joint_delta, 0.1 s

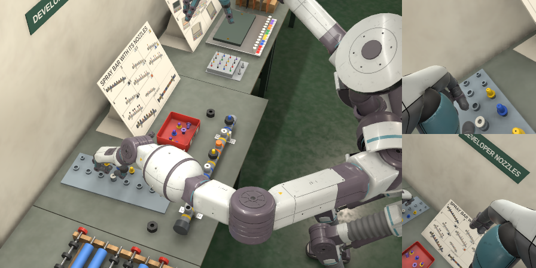R joints 147 47 -62 105 83 -108 54, 682 -194 501, 0 0 -100, 100 0 0, 119, tips 21 -14 152, 30 130 154, 6 130 155. L joints 134 36 -108 79 74 -43 39, 977 158 59, 6 -2 -100, -97 25 -7, 11, tips 24 -36 133, 26 -81 135, 8 -54 93. Torso joints 269. Base. Camera 605 1161 1398, 4 -68 -73, -99 -10 4

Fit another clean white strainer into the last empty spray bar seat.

R500500500500500500500500t500500500i500500500 L498500493500492509508499t500499500i500500500m500500500 B500500500
